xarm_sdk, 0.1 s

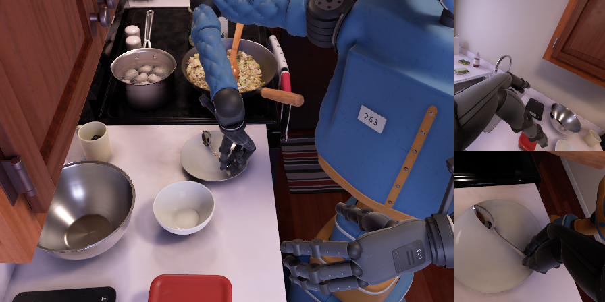R 280 -341 35, 46 -7 -88, -86 20 -47, 0, tips 17 38 124, 24 54 125, 6 53 125, -14 43 56. L 529 75 406, 2 -87 -49, -100 2 -9, 96, tips 17 13 122, 29 -106 124, 6 -107 125, -18 -107 121. Camera 864 223 909, -51 -49 -71, -70 72 0
right.set_servo_cartesian([279.9, -341.5, 35.3, -152.2, 2.1, -102.0])
right.set_gripper_position(0)
right.move_thumb(17.0, 38.1, 123.9)
right.move_index(24.1, 54.2, 124.6)
right.move_middle(5.6, 53.3, 124.8)
right.move_ring(-13.5, 42.5, 56.1)
left.set_servo_cartesian([529.0, 75.2, 406.0, -169.8, -60.3, -100.2])
left.set_gripper_position(850)
left.move_thumb(16.8, 12.6, 122.0)
left.move_index(29.1, -105.9, 123.5)
left.move_middle(5.6, -106.9, 124.6)
left.move_ring(-18.0, -107.0, 121.0)

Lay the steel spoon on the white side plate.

right.set_servo_cartesian([280.0, -341.5, 36.4, -152.1, 2.1, -102.0])
right.set_gripper_position(10)
right.move_thumb(16.9, 37.3, 123.3)
right.move_index(24.1, 55.7, 124.1)
right.move_middle(5.6, 54.6, 124.6)
right.move_ring(-13.4, 42.2, 56.4)
left.set_servo_cartesian([528.9, 75.2, 406.0, -169.7, -60.3, -100.3])
